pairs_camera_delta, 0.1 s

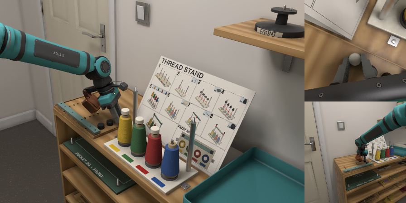R -135 68 1224, 33 87 37, -19 44 -88, 27. Camera 648, 4 -89 -46

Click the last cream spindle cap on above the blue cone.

position x=+0 y=-3 z=-3 grip=-10
